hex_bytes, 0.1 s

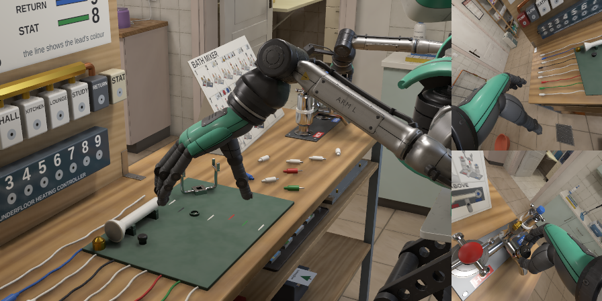R 336 543 1840, 0 100 -1, 11 1 99, 26, tips 14 26 124, 24 66 125, 6 67 125, -10 40 62, -21 39 57. L -31 375 797, -1 100 0, 100 1 -1, 96, tips 15 12 123, 21 -106 124, 4 -106 125, -13 -107 122, -28 -104 102. Base. Camera 648, 0 36 93, 100 0 0

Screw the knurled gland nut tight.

80080080080B7F2A73E2B8008008008008008008008008008017FF7EA800800800800800800800800800000800800800800800800800800800800800800800800800800800800
